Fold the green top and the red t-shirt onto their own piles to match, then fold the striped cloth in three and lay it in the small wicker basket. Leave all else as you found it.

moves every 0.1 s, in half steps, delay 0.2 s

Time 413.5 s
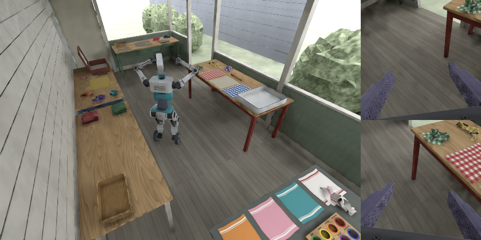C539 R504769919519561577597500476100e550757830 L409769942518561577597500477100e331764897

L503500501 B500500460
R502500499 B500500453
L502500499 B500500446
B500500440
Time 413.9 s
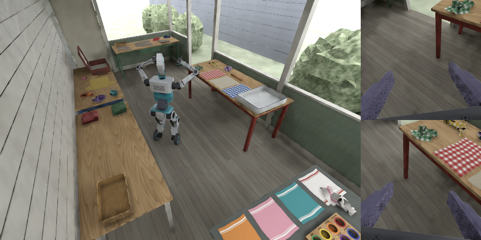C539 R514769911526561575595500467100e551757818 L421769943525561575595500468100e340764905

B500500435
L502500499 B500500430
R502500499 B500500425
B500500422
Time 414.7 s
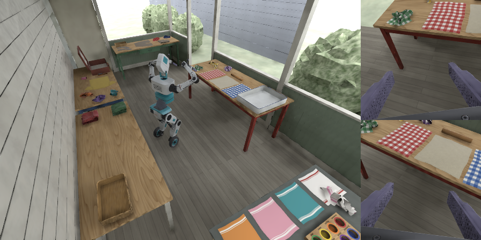C539 R547769867553561558573500432100e544757767 L475770933553561558574500432100e385764932

B500500419
B500500421
B500500423
B500500427
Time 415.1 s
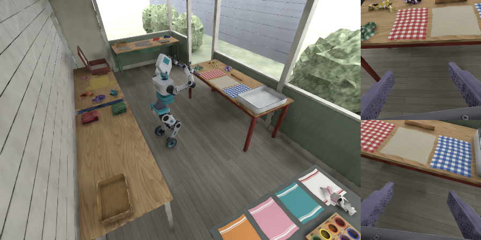C539 R557769835566561543554500416100e529757739 L504770917566561543555500416100e417764938

B500500431
R498500501 B500500437
B500500443
B500500449
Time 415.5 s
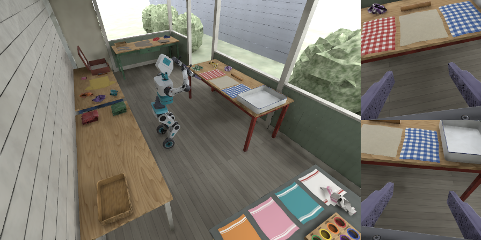C539 R559769801575561525532500405100e506757713 L528770894575561526532500405100e451764935

B500500455
B500500463
R501500502 L499500503 B500500471
B500500479
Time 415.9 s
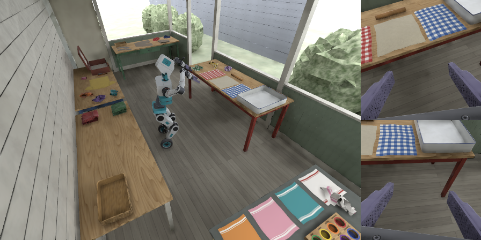C539 R556769782578561514518500402100e492757703 L539770878578561514518500402100e468764931

B500500487
R501500502 L498500501
hold
hold
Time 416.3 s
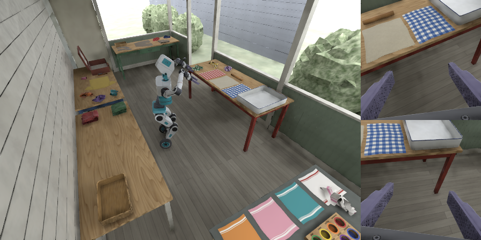C539 R554769775578561510512500401100e487757700 L542770872578561510513500401100e473764929

hold
hold
hold
B504500495
B511500487
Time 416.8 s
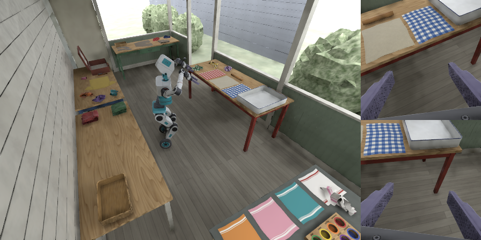C539 R554769775578561510512500401100e488757701 L542770872578561510512500401100e473764929

B518500477
B525499468
B531499460
R501502497 L502500496 B537498453
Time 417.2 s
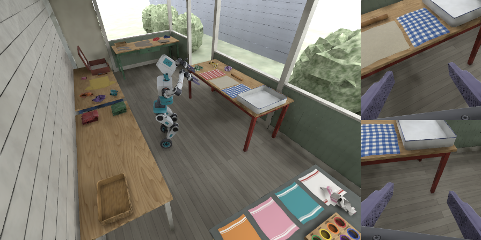C539 R558769769579561506507500400100e488757699 L550769867579561506508500400100e481765928

B543498446
B549497439
R502500499 B553497434
R501500497 B556497429
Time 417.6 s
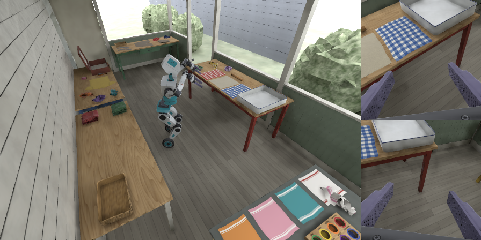C539 R568769747579561492490500401100e487757689 L578769844579561492490500400100e524764915

B559496425
L501500497 B562495421
B563495419
B564495418
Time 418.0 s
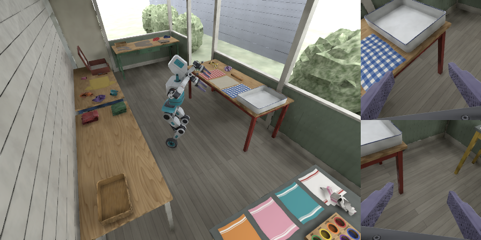C539 R576769716575561474468500405100e483757679 L608769809575561475468500405100e570764890

B564495419
B564495420
B562496421
B559496424
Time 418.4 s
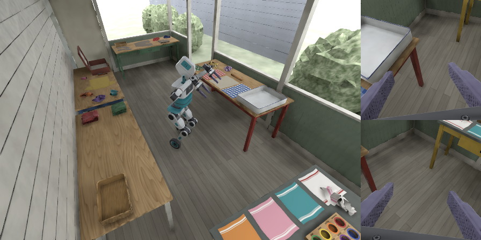C539 R576769682566561457445500416100e477757668 L630770764566562457446500416100e614764852

B556496428
B553496433
L498500501 B549497438
B544498444
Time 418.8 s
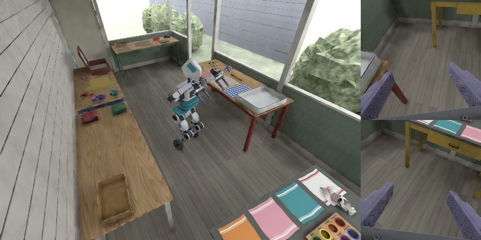C539 R569769652555561443428500430100e469757660 L639770720555562444429500430100e643764809

B538499451
L499498503 B532499459
R501500502 B526499468
B519499476
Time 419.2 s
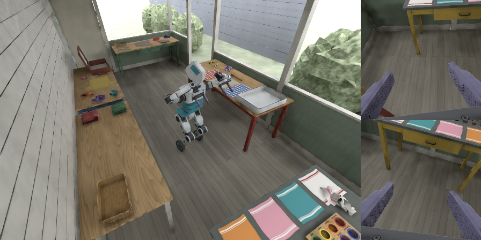C539 R562769634547562436419500441100e465757657 L641770692547562437420500441100e655764783

B512500485
R502498503 L500498504 B505500493
R502498503 B508500499
B520500501
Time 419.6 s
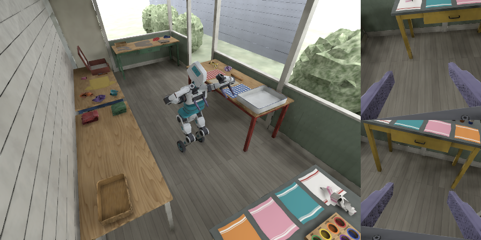C539 R557770626542562434416500446100e461757655 L640770679543562434416500446100e661764766

B537500501
L505506492 B549500500
B555500500
B555500501
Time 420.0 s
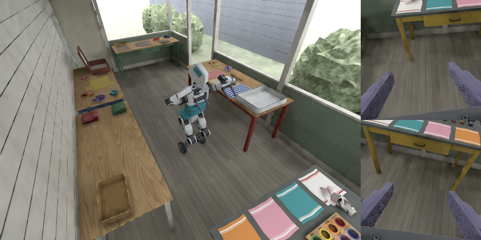C539 R563769617543561433416500446100e466757648 L645769670543561433416500446100e666764760

B550500501
B539500500
B524500500
B509500500
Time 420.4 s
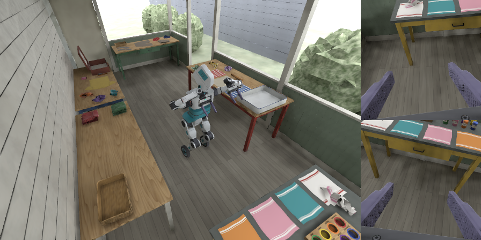C539 R576770597542562434416500446100e479757628 L658770651543562434416500446100e678765740

hold
hold
hold
hold
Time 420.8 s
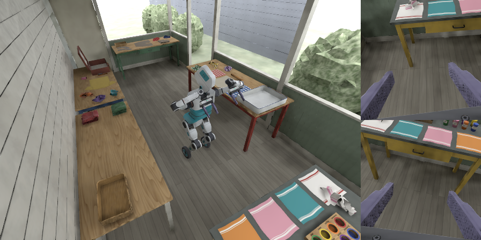C539 R578769594543561434416500446100e482757622 L660769648543561434416500446100e682765734

hold
R497500499500502500500
R480506494504516500500 L500506500504500502500
R461512491506528499500 L499512498509500506500
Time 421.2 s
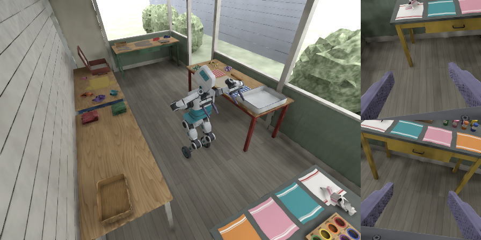C539 R578769594542561434416500446100e482757622 L660769648543561434416500446100e681765735

R453514489508534498500 L501514497511500507500
R450514488509536499500 L501512497511500507500e494490499
R452514490509536499500 L500512500511500507500e495486503
R452514490509536499500 L500512500510500505500e497490502
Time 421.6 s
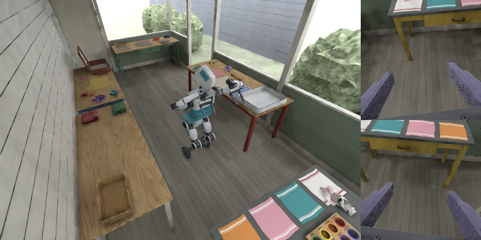C539 R570772592529564429406504465100e482756623 L660772647540567438416500446100e681764733

R452514490509536499500e502482511 L499514498510500505500e496494498
R453514492509536499500e499478517 L501514497510500508500
R453512492509536499500e498476520 L502512499510500508500
R453514492509536499500e498478520 L500512500511500507500e495492496
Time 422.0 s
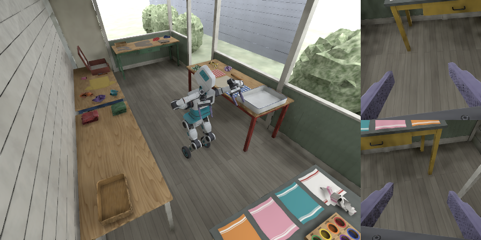C539 R559775590510569428401506492100e483753624 L660775647537574443416500446100e680762733

R453514492509536499500e497478518 L499512498511500507500e493488500
R452514494509536499500e499480517 L499512498510500505500e494490499
R452514494509536499500e499488510 L500512500510502505500e497494495
R454514493508536498500e499490510 L500512500511502507500
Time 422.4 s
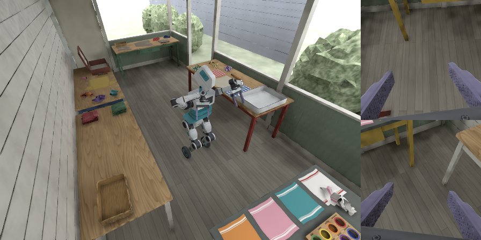C539 R549778589492574433402507519100e482749629 L660777647532580450416500446100e679761732

R454514493508536498500e498488513 L499512498510500508500
R455514495509534499500e500492507 L499514498509500506500
R453514496509534499500e502498499 L502512499510500505500
R455514495509536499500e502500499 L502512499511500507500e493492493
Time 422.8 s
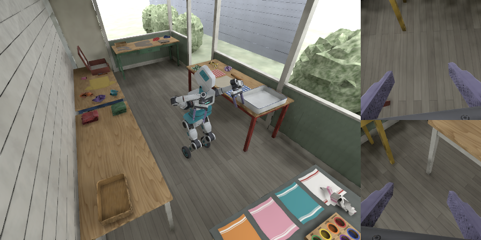C539 R538781587476578442411506545100e482746631 L660780646528585456415500447100e678760730

R454514493509536499500e501494506 L499512498511500507500e492488495
R456512497509536499500e500488512 L499510498509500506500e492490495
R454512498509536499500e499486514 L500512500509500506500e492490495
R458512497506532499500e500488512 L500512500510500505500e492492495
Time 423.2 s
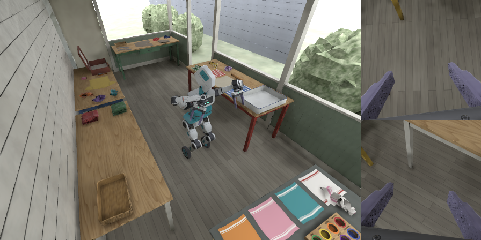C539 R528784586463582456426503568100e482745632 L660783646523590463415500447100e677759728

R476508499504520500500e500494507 L500506500507500503500
hold
R500500500
L500500500
